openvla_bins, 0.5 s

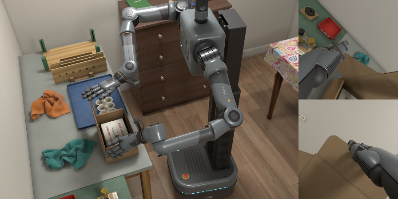R -231 18 1705, -39 88 28, -69 -7 -72, 29, tips 58 103 74, 33 143 97, 6 153 101, -22 144 97. L -141 160 1593, -52 -29 80, 56 -83 6, 28, tips 58 -103 74, 33 -143 96, 6 -153 102, -22 -144 97. Base. Camera 1456, -6 -73 -68

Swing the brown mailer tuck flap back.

144 135 141 116 105 156 76 128 128 128 128 128 128 128 128 128 128 128 128 128 128 128 128 128 128 74 128 128 128 128 128 128 128 128 128 128 128 128 128 128 128
